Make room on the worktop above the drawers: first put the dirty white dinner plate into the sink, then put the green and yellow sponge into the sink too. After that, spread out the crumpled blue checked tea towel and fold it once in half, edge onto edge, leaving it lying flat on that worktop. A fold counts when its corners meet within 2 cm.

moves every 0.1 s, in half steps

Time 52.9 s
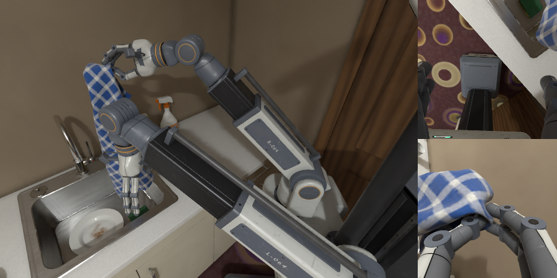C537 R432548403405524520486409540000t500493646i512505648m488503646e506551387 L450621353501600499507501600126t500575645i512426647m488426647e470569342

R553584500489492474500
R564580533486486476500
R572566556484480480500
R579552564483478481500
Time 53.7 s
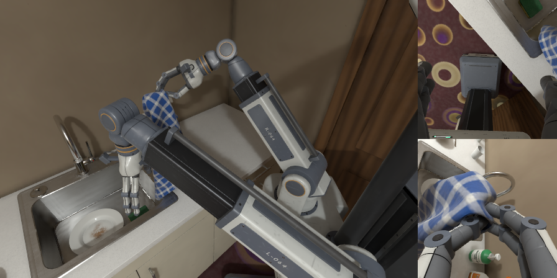C537 R464574418414550489452427549000t500494646i512505648m488504647e528561411 L450621353501600499507500600126t500575645i512426647m488426647e470569342

R603540529489490478500
R592544540495498476500
R581550552501504473500
R573556561504510472500t500533478
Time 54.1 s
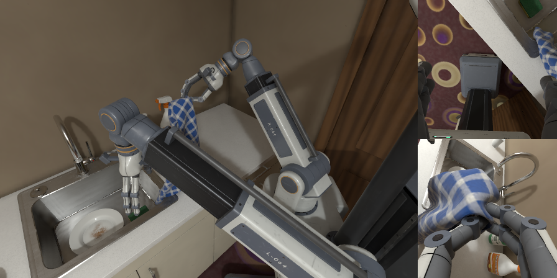C537 R482584426423563487441438551000t500494645i512505648m488504647e539563419 L450621353501600499507500600126t500575645i512426647m488426647e470569342

R569556566505514471500
R572554565505514471500
R574552564507514472500
R578550562506514473500
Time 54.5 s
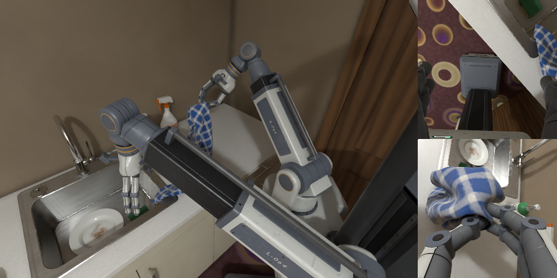C537 R496595438434575495435447555000t500494645i512505648m488504647e545566425 L450621353501600499507500600126t500575645i512426647m488426647e470569342

R580548558506514473500
R585544554508516473500
R587542553508516473500
R591540550507514474500
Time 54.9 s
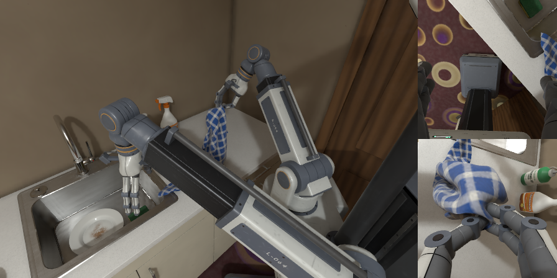C537 R513605450448586504432456559000t500494645i512505648m488503647e552569430 L450621353501600499507500600126t500575645i512426647m488426647e470569342

R594538550507514474500
R596534546507516474500
R598532543508516473500
R599530541508514473500
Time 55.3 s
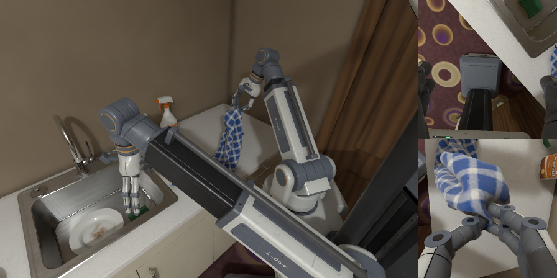C537 R535613460467593513432467565000t500494645i512506648m488503647e559572433 L450621353501600499507501600126t500575645i512426647m488426647e470569342

R599530539508514473500
R603526537506514473500
R603522532506514473500
R601518529503512474500
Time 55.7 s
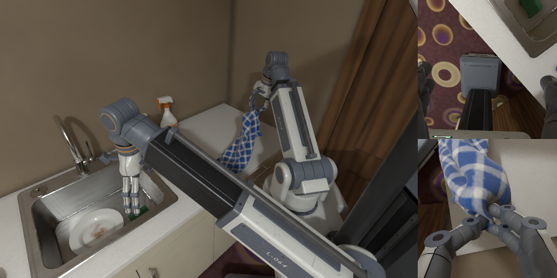C537 R557619467485597519433477571000t500494645i512506648m488503646e567574436 L450621353501600499507501600126t500575645i512426647m488426647e470569342

R592514524502510476500
R558506514500506484500
R523500504
hold
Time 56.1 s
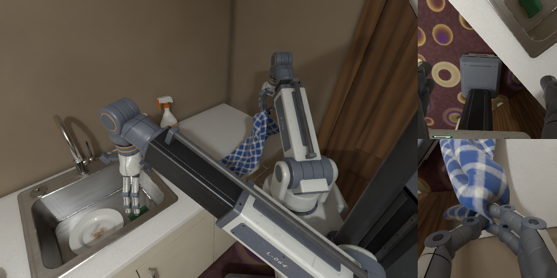C537 R567621470495598518434483573000t500494645i512506648m488503646e571575438 L450621353500600499507501600126t500575645i512426647m488426647e470569342

R499498497501500498500
hold
hold
hold
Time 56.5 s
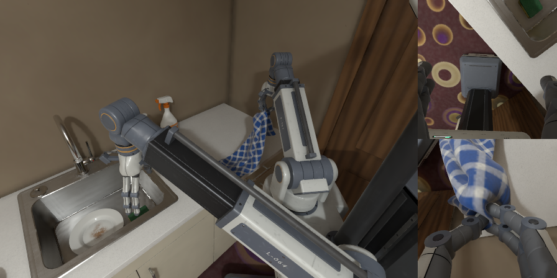C537 R567621470496598519434483573000t500494645i512506648m488503646e571576438 L450621353500600499507501600126t500575645i512426647m488426647e470569342

hold
R501498498
hold
hold
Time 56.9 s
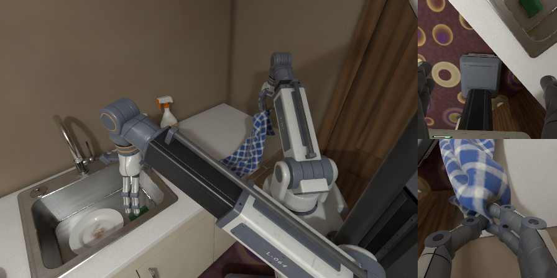C537 R567621470496598519434483573000t500494645i512506648m488503646e571576438 L450621353500600499507501600126t500575645i512426647m488426647e470569342

R516500504502502497500
R528504507501504494500
R523502504
hold
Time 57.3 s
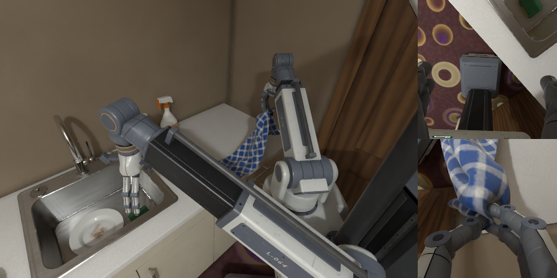C537 R571622471498598519435485574000t500494645i512506648m488503646e573576439 L450621353500600499507501600126t500575645i512426647m488426647e470569342

hold
R501498498
hold
hold
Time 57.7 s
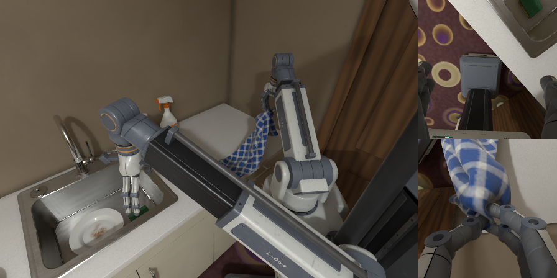C537 R571622471499598519435485574000t500494645i512506648m488503646e573576439 L450621353500600499507501600126t500575645i512426647m488426647e470569342

hold
hold
hold
hold
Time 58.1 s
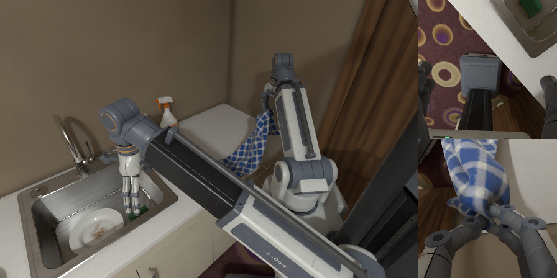C537 R571622471499598519435485574000t500494645i512506648m488503646e573576439 L450621353500600499507501600126t500575645i512426647m488426647e470569342

hold
hold
hold
hold
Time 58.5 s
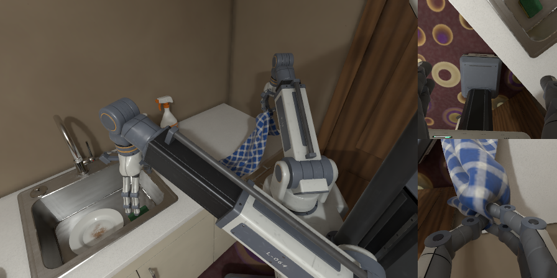C537 R571622471499598519435485574000t500494645i512506648m488503646e573576439 L450621353500600499507501600126t500575645i512426647m488426647e470569342

hold
hold
hold
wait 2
L503500502500504500500t500495500i500505500m500505500
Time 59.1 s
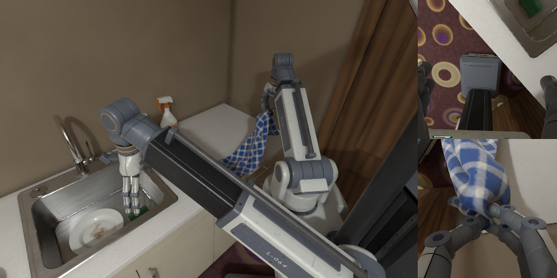C537 R571622471499598519435485574000t500494645i512506648m488503646e573576439 L450621353500600499507501600126t500575645i512426647m488426647e470569342

L506506510500512500500t500488500i500512500m500512500
L511512522500522500500t500488500i500512500m500512500
L515518531500530500500t500490500i500511500m500511500
L517520535500534500500t500493500i500511500m500511500
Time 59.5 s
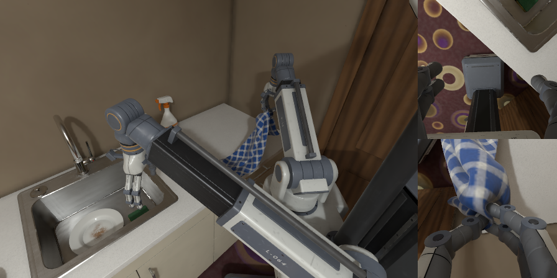C537 R571622471499598519435485574000t500494645i512506648m488503646e573576439 L452623357501600499521501598106t500562646i512439647m488439647e472571345

L518522537500538500500t500495500i500511500m500511500
L518524537502538501500t500495500i500511500m500511500
L517524539502538501500t500494500i500511500m500511500
L518522537500538500500t500492500i500511500m500511500
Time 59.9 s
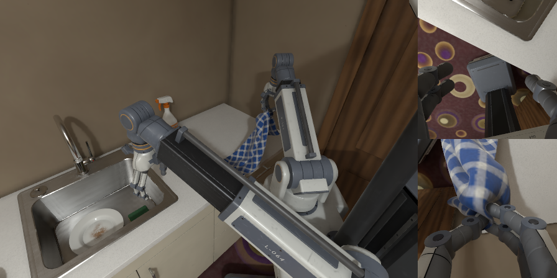C537 R571622471499598519435485574000t500494645i512506648m488503646e573576439 L456628365500600500546500589085t500555646i512453647m488453647e475576352

L517522539500540500500t500492500i500511500m500511500
L519524540500540500500t500491500i500512500m500512500
L519524540500538500500t500491500i500512500m500512500
L518522537500538500500t500491500i500505500m500505500
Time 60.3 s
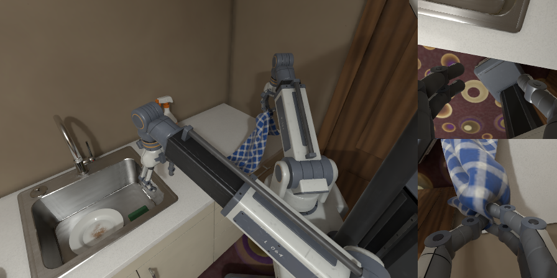C537 R571622471499598519435485574000t500494645i512506648m488503646e573576439 L460634373500600499569501573061t500545646i512466647m488466647e478580359

L518522537502538501500t500491500i500506500m500506500
L518524537502538501500t500489500
L518524537500538500500t500499499i500502499m500502499
L517522539500538500500t500491498i500508498m500508498
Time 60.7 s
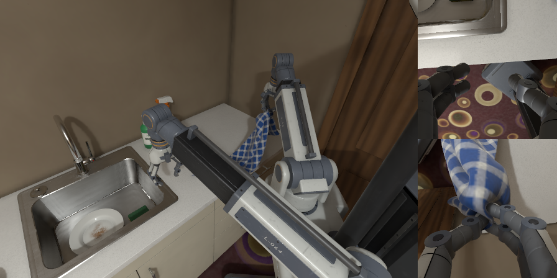C537 R571622471499598519435485574000t500494645i512506648m488503646e573576439 L463639381500600499586501552046t500535646i512471647m488471647e481584366

L517522539500538500500t500496500i500501500m500501500
L517524539500538500500t500495500
L518524537500540500500t500495499i500502500m500502500
L518524537503540499500t500499500i500498500m500498500
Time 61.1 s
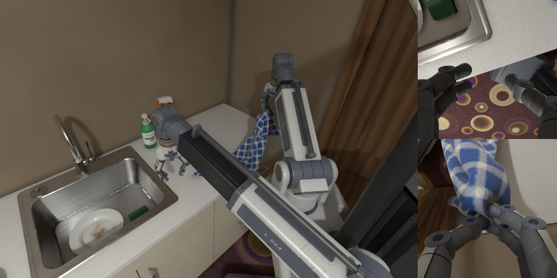C537 R571622471499598519435485574000t500494645i512506648m488503646e573576439 L467644390500600499596501526038t500529645i512474646m488474646e484589373

L518522537503538499500
L517522539500538500500
L517522539500538500500
L519524540500538500500
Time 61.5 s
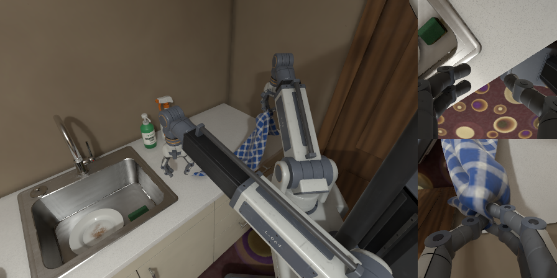C537 R571622471499598519435485574000t500494645i512506648m488503646e573576439 L470649398500600499600500499040t500529645i512472646m488472646e487593380

L518522537502538501500
L518522537502538501500
L518522537500538500500
L517524539500538500500
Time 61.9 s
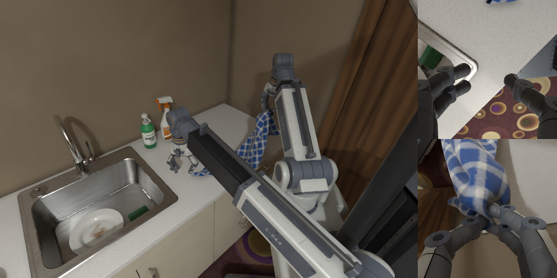C537 R571622471499598519435485574000t500494645i512506648m488503646e573576439 L474654406500600499596500473040t500529645i512472646m488472646e490597387

L517522539500540500500
L518524537500540500500
L518522537500538500500
L518522537502538501500
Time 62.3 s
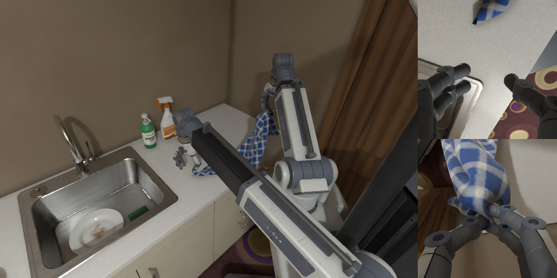C537 R571622471499598519435485574000t500494645i512506648m488503646e573576439 L478660414500600499585500447040t500529645i512472646m488472646e492601394

L517522539502538501500
L519524540500538500500
L517522539500538500500
L518522537500538500500
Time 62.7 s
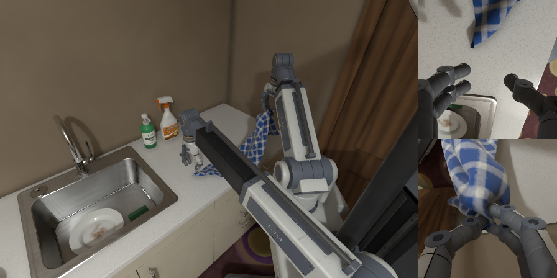C537 R571622471499598519435485574000t500494645i512506648m488503646e573576439 L481665423500600499568500426040t500529645i512472646m488472646e495606402

L518522537503538499500
L516522537501536498500
L516520534500534500500
L511514525502526501500
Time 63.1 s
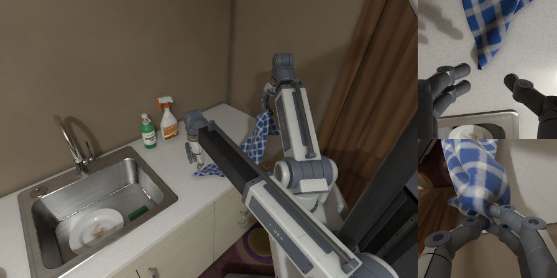C537 R571622471499598519435485574000t500494645i512506648m488503646e573576439 L485670431500600499547499411040t500529645i512472646m488472646e497610409

L508508514502518501500
L504502505
L502500501
hold
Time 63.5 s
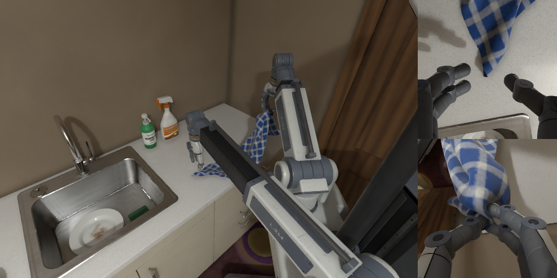C537 R571622471499598519435485574000t500494645i512506648m488503646e573576439 L486671433500600500539500408040t500529645i512472646m488472646e498611411

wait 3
L500496496
L500494496
L500494496
hold
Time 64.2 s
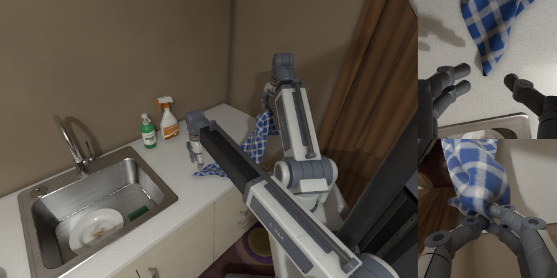C537 R571622471499598519435485574000t500494645i512506648m488503646e573576439 L486671432500600500539500408040t500529645i512472646m488472646e498611410

hold
L501504498500502500500
L502514497
L502530497500504500500
L504540497500506500500
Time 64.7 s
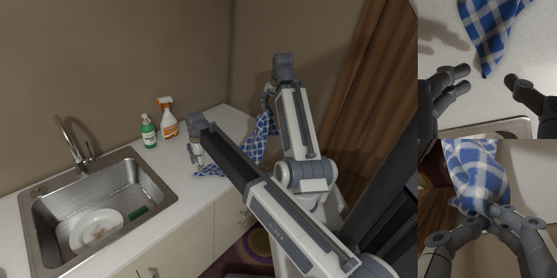C537 R571622471499598519435485574000t500494645i512506648m488503646e573576439 L486673432500600500538500408040t500529645i512472646m488472646e498613410

L504548497500506500500
L504548497500506500500
L501538498
L501526498
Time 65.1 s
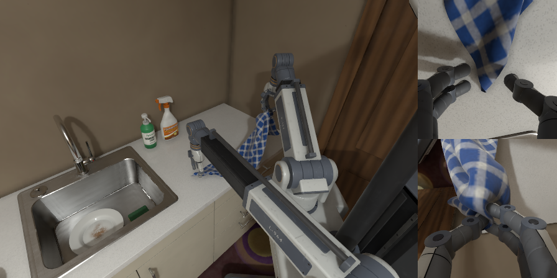C537 R571622471499598519435485574000t500494645i512506648m488503646e573576439 L487684432500600500534500406040t500529645i512472646m488472646e499622410

L499514497
L499508497
hold
L501500498
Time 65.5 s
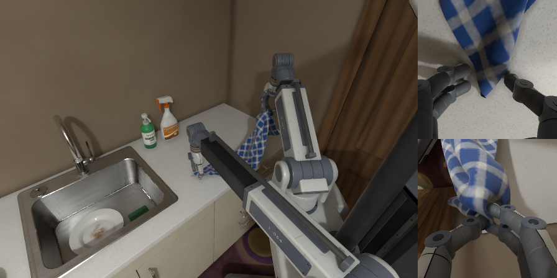C537 R571622471499598519435485574000t500494645i512506648m488503646e573576439 L486686432500600500534500406040t500529645i512472646m488472646e499624410

hold
hold
L502500497
L502502497
hold
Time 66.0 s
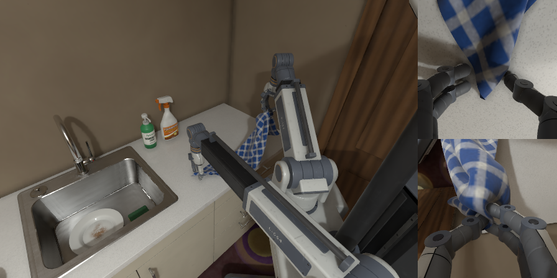C537 R571622471499598519435485574000t500494645i512506648m488503646e573576439 L487687432500600500534500406040t500529645i512472646m488472646e499624410

hold
hold
L499500497
L499502497
L499502497
hold
hold
Lt500496500i500505500m500505500
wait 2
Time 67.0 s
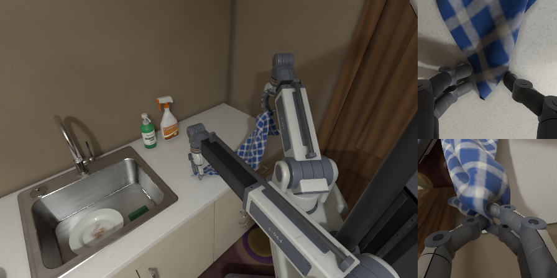C537 R571622471499598519435485574000t500494645i512506648m488503646e573576439 L487687432500600500534500406036t500528645i512475646m488475646e499625410

L500502500t500495500i500504500m500504500
Li500504500m500504500
Lt500495500i500504500m500504500
Lt500495500i500504500m500504500
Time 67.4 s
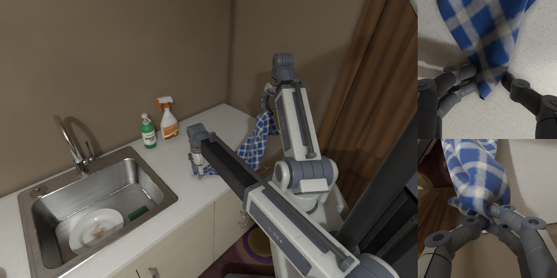C537 R571622471499598519435485574000t500494645i512506648m488503646e573576439 L487687432500600499534499406029t500525645i512479646m488479646e499625410

Lt500495500i500504500m500504500
Lt500495500i500504500m500504500
Lt500495500i500504500m500504500
Lt500495500i500504500m500504500
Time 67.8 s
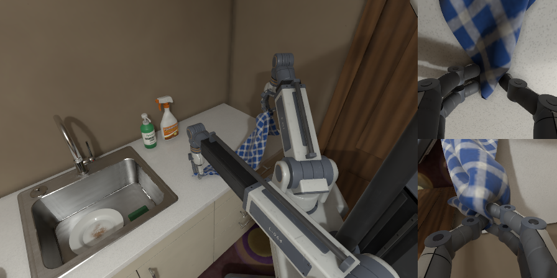C537 R571622471499598519435485574000t500494645i512506648m488503646e573576439 L487687432500600499534499406021t500522646i512484646m488484646e499625410

Lt500494500i500504500m500504500
Li500505500m500504500
Lt500494499i500505500m500504500
Lt500494499i500505500m500504500
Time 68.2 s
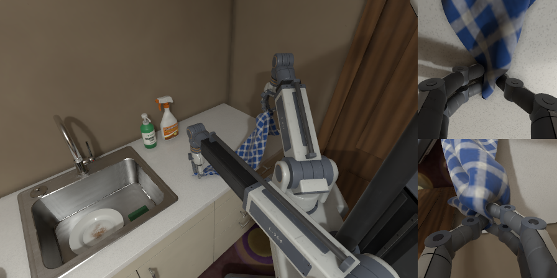C537 R571622471499598519435485574000t500494645i512506648m488503646e573576439 L487687432500600499534499406012t500518646i512489647m488488646e499625410

Lt500494500i500505500m500505500
Lt500495500i500505500m500505500
Lt500495500i500505500m500505500
Lt500494500i500505500m500505500
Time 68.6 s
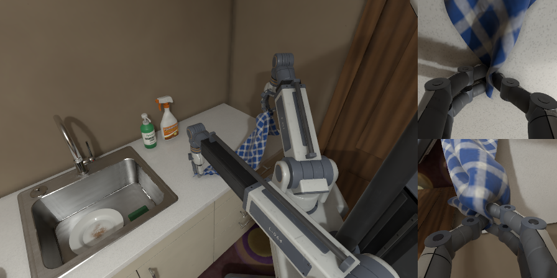C537 R571622471499598519435485574000t500494645i512506648m488503646e573576439 L487687432500600499534499406002t500513646i512494647m488493647e499625410

Li500506500m500505500
Lt500494499m500506499
Lt500492497i500506497m500506497
Lt500479490i500516492m500516492
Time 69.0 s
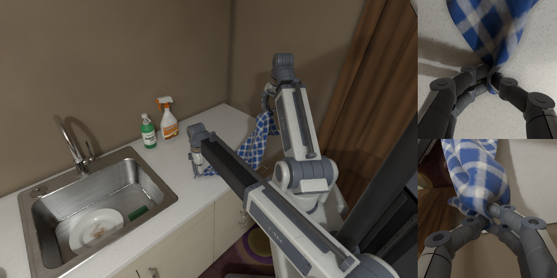C537 R571622471499598519435485574000t500494645i512506648m488503646e573576439 L487687432500600500534500406000t500512647i512496648m488495648e499624410

Lt500468481i500525485m500524486
Lt500466477i500527483m500527484
Lt500468478
Lt500469479
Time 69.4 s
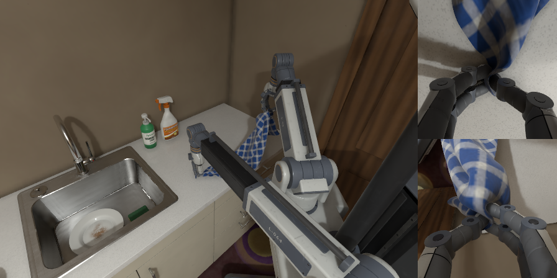C537 R571622471499598519435485574000t500494645i512506648m488503646e573576439 L487687432500600500534500406000t500508645i512497647m488496646e499625410

hold
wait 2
L500488496502498501500
L500466496503496502500
R501496498 L500434496507492504500t500470480
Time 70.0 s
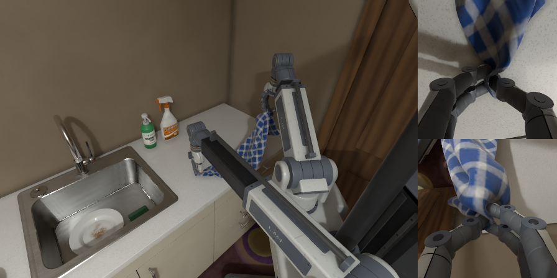C537 R571622471499598519435485574000t500494645i512506648m488503646e573576439 L486683432499600501536502407000t500508644i512497646m488497646e499622409

R503494499501500498500 L503406495510490503500
R511486501503502495500 L509390489513490501500
R519478506505504491500 L512386482516490500500
R530468512508508486500 L518386471518492496500
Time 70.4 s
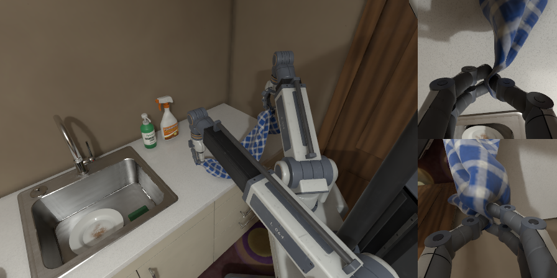C537 R573619472503598521435486575000t500494645i512506648m488503646e572575439 L488662430498599511543511410000t500508644i512497646m488497646e502606403

R538460519508508482500 L525388463518496492500
R544452520510510478500 L527390460520498488500
R546450521510510478500 L528392458520498488500
R545448518508510477500 L530392459520498488500
